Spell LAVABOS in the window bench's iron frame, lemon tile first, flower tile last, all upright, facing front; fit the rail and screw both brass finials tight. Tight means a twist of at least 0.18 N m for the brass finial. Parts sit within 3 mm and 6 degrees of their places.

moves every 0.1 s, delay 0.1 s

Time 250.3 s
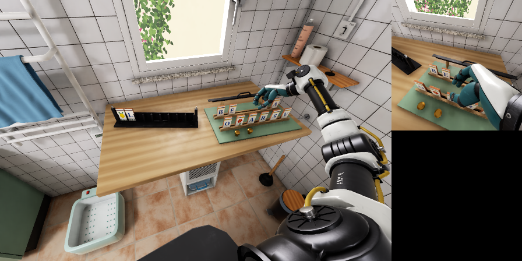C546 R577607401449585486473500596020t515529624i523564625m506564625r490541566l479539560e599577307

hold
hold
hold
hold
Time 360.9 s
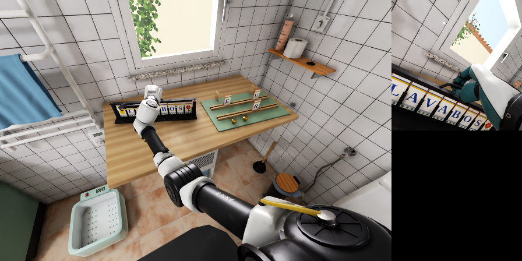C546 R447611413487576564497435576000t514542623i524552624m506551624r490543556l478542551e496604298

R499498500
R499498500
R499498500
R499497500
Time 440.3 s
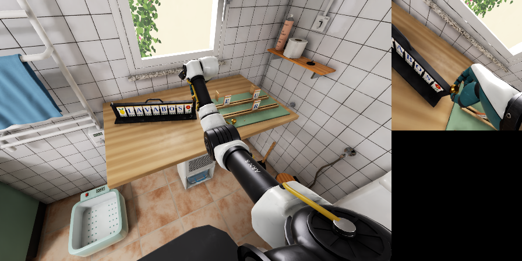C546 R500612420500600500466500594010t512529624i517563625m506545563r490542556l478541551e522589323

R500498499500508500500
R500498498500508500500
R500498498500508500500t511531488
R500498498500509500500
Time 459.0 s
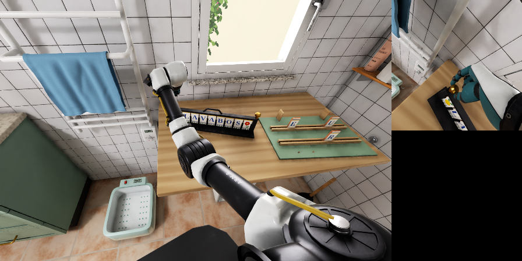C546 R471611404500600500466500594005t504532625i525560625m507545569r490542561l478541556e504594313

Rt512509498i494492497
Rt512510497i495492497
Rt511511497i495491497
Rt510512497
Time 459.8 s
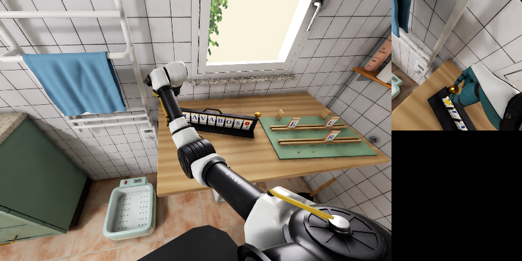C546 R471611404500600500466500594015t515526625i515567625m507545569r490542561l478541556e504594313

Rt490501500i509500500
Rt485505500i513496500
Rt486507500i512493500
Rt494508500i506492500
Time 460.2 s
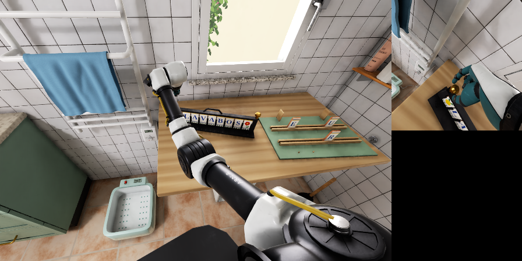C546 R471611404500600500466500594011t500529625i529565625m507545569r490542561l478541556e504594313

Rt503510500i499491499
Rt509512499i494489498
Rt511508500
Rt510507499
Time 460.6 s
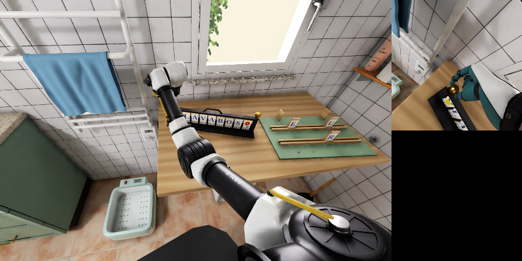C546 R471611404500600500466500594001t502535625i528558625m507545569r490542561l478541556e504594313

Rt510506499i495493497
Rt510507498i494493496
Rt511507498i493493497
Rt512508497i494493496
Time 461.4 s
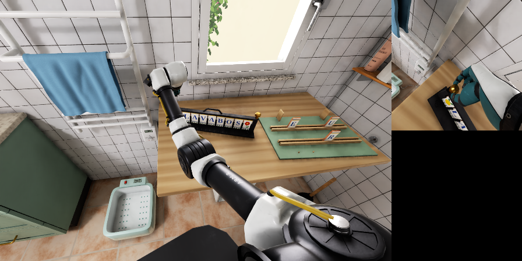C546 R471611404500600500466500594011t513529625i516564625m507545569r490542561l478541556e504594313

Rt502498500i498503500
Rt501496499i499505500
Rt499497500i502503500
Rt493499500i508501500
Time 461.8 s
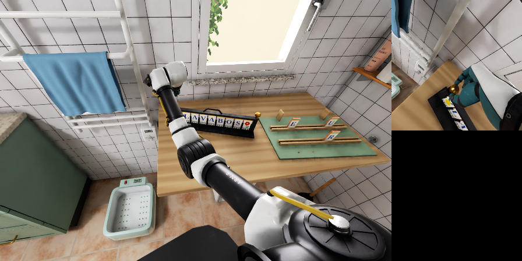C546 R471611404500600500466500594017t515525625i515568625m507545569r490542561l478541556e504594313

Rt487503500i512497500
Rt486507500i514494500
Rt491508499i509493499
Rt499509500i501491499
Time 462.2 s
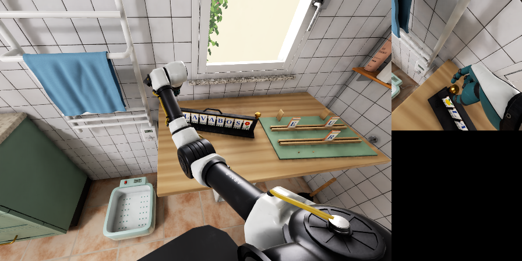C546 R471611404500600500466500594009t499530625i531563625m507545569r490542561l478541556e504594313

Rt507511499i495489498
Rt509511499i493489497
Rt510507499i495493498
hold
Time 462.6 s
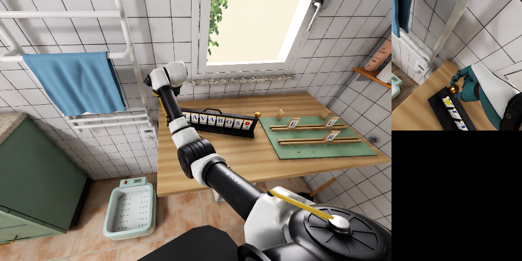C546 R471611404500600500466500594002t502535625i528559625m507545569r490542561l478541556e504594313

Rt510506499i495493497
Rt511507498i494493497
Rt512508498i494493497
Rt512509497i494492496
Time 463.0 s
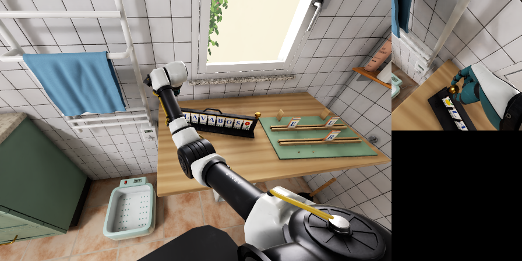C546 R471611404500600500466500594008t506531625i523562625m507545569r490542561l478541556e504594313

Rt511510497i494491497
Rt510511497
Rt509512497i498490497
Rt503499500i498502500
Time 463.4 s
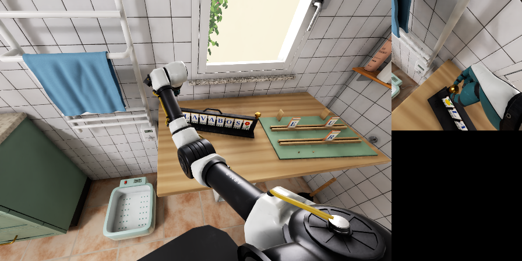C546 R471611404500600500466500594011t514528625i516564625m507545569r490542561l478541556e504594312

Rt502496500i499505500
Rt500496499
Rt496498499i505502499
Rt489502500i510498500
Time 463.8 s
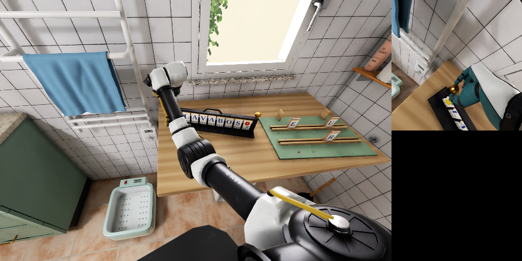C546 R471611404500600500466500594017t514525624i517569625m507545569r490542561l478541556e504594313

Rt486506500i514495500
Rt487507500i511493500
Rt495508500i504492499
Rt504510499i497490498
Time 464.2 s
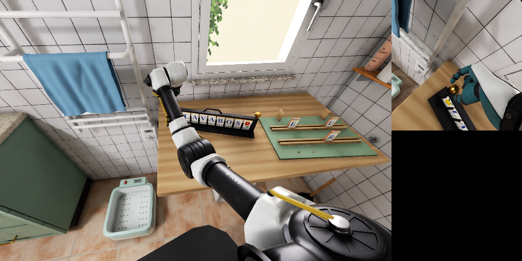C546 R471611404500600500466500594007t498531625i531561625m507545569r490542561l478541556e504594313

Rt510512499i494489497
Rt510507500i495492498
Rt510506500i495493498
Rt510506499
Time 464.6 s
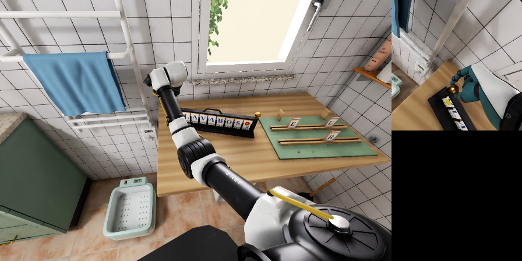C546 R471610404500600500466500594003t502534625i528559625m507545569r490542561l478541556e504594313

Rt510507498i494493497
Rt511508498i494493497
Rt512508497i494493496
Rt512510497i495492496
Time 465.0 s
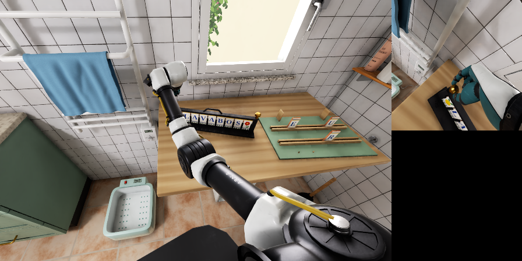C546 R471611404500600500466500594008t507530625i522562625m507545569r490542561l478541556e504594313

Rt511511497i495491497
Ri496490497
Rt504500500i496501500
Rt502497500i498503500
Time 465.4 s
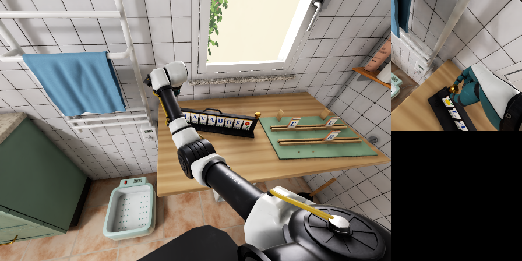C546 R471611404500600500466500594012t514528625i515565625m507545569r490542561l478541556e504594313

Rt502496500i500505500
Rt498497500i503503500
Rt492500500i509500500
Rt486504500i513496500
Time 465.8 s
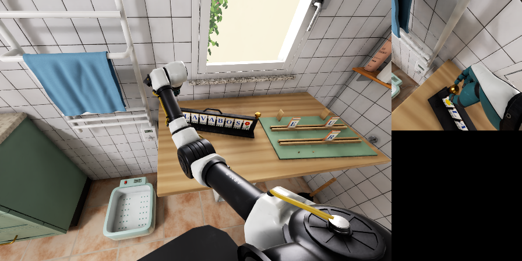C546 R471611404500600500466500594017t512525625i519569625m507545569r490542561l478541556e504594313

Rt486507500i513493500
Rt492508499i507493499
Rt501510499i499491499
Rt508511499i495489498
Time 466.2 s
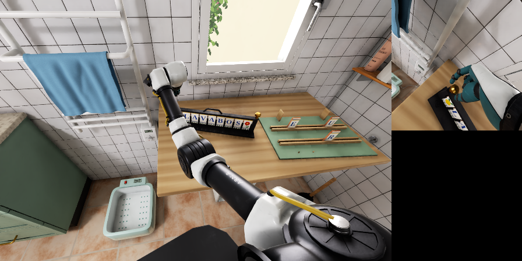C546 R471611404500600500466500594004t499534625i530560625m507545569r490542561l478541556e504594313

Rt509511499i494489497
Rt510507500i495493498
Rt510506499i495493497
Rt511506499i495493497
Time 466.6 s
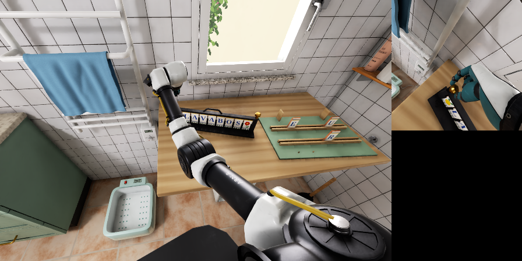C546 R471610404500600500466500594003t502534625i527559625m507545569r490542561l478541556e504594313

Rt511507498i494493497
Rt512508498i494493497
Rt512509497i493492496
Rt512510497i494491496
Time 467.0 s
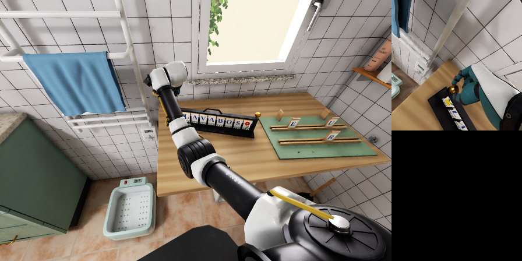C546 R471611404500600500466500594009t508530625i521563625m507545569r490542561l478541556e504594313

Rt511511497
Ri498490497
Rt502499499i498502500
Rt501496499i499505500
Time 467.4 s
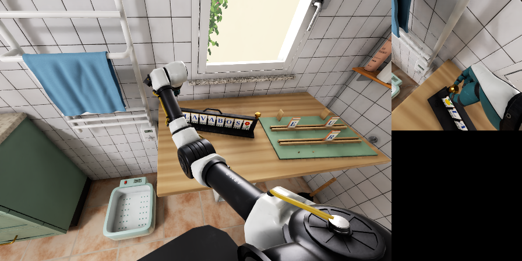C546 R471611404500600500466500594012t515528625i515565625m507545569r490542561l478541556e504594312

Rt499496500i501505500
Rt494498500i506502500
R500499499t488502500i512498500
Rt486506500i514494500
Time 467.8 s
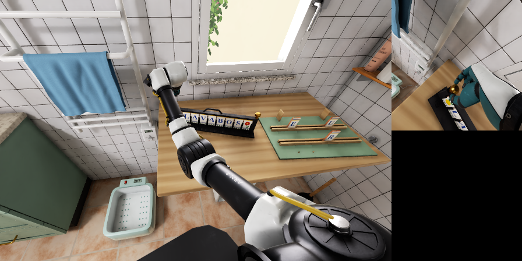C546 R471611404500600500466500594017t509525625i522568625m507545569r490542561l478541556e504594313

Rt490508500i510492500
Rt497509500i502492499
Rt505511499i496490498
Rt509512499i494489497
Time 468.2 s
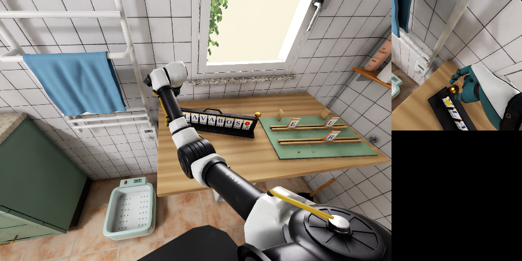C546 R471611404500600500466500594002t500534625i529559624m507545569r490542561l478541556e504594313

Rt510507500i495492498
Ri495493498
Rt510506499i495493497
Rt511507498i495493497
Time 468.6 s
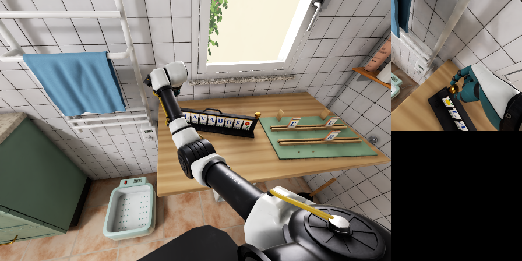C546 R471611404500600500466500594004t503533625i527560625m507545569r490542561l478541556e504594313

Rt512508498i494493497
Rt512508497i494493496
Rt512510497i494492497
Rt511511497i495491497
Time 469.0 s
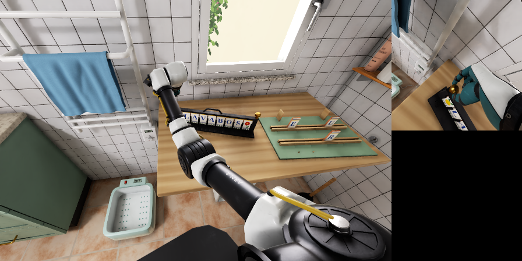C546 R471611404500600500466500594010t509529625i520563625m507545569r490542561l478541556e504594313

hold
Rt504500500i497501500
Rt502497500i498504500
Rt501496500i499505500
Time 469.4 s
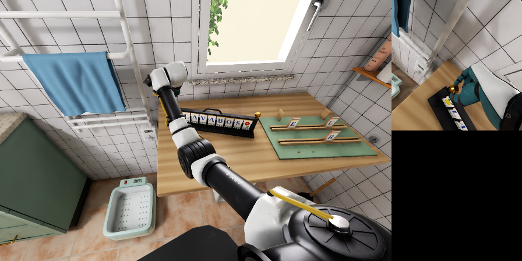C546 R471611404500600500466500594014t514527625i515566625m507545569r490542561l478541556e504594313

Rt497497500i504503500
Rt491500499i510500500
Rt486505500i514495500
Rt487507500i512493500
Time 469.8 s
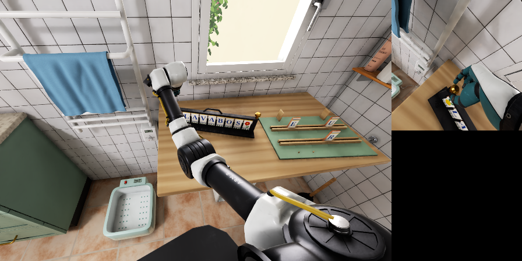C546 R471611404500600500466500594015t506526625i525567625m507545569r490542561l478541556e504594313

Rt494509499i506492499
Rt503510499i498491498
Rt509512498i494489497
Rt510507500i494491498
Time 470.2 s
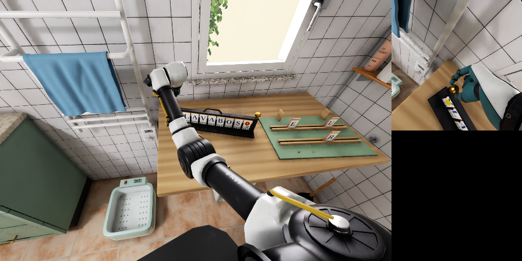C546 R471611404500600500466500594001t501535624i529558624m507545569r490542561l478541556e504594313

Ri495493498
Rt510506500
Rt510507499i495493497
Rt511507498i494493497
